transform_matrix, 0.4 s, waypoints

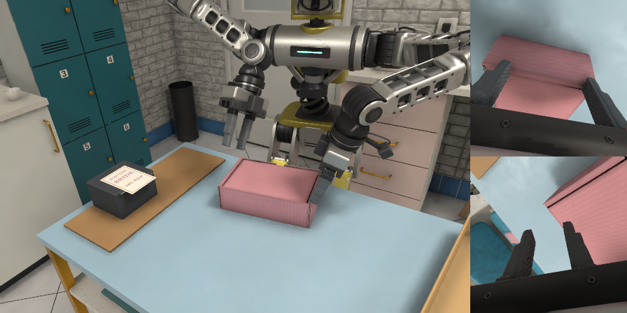R 495 -73 155, 54 -8 -84, -75 40 -53, 36. L 486 128 78, 1 -33 -94, 100 4 0, 90. Base. Camera 1130 250 534, -77 -39 -50, -42 91 -6
right matrix: -0.380 -0.750 0.541 0.495 -0.912 0.402 -0.084 -0.073 -0.155 -0.525 -0.837 0.155; gripper: 0.036
left matrix: -0.034 0.999 0.013 0.486 0.943 0.036 -0.331 0.128 -0.332 0.001 -0.943 0.078; gripper: 0.090
base: 0.000 0.000 0.000

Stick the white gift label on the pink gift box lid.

right matrix: -0.693 -0.267 0.670 0.549 -0.683 0.541 -0.491 -0.157 -0.232 -0.798 -0.557 0.162; gripper: 0.031
left matrix: -0.035 0.999 0.011 0.485 0.950 0.036 -0.311 0.130 -0.311 0.000 -0.950 0.063
